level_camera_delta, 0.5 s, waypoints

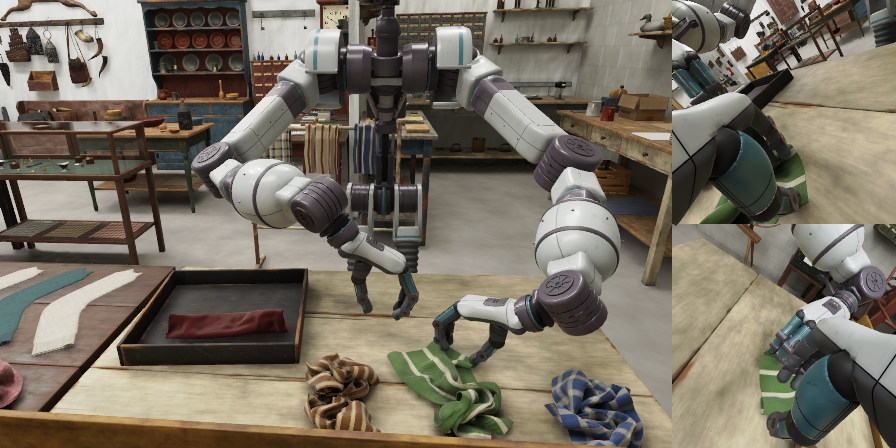R 88 487 792, 2 100 0, 98 -2 -19, 40, tips 21 28 153, 30 88 155, 6 88 154. L 249 572 764, -25 95 17, 79 31 -54, 41, tips 21 -28 153, 29 -89 155, 6 -88 155. Base. Camera 1402, -1 36 93, 100 2 0

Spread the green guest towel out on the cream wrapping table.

R504501499500499500499t500500500i500500500m500501500 L506502502500497500501t500500500i500500500m500501500 B500500500
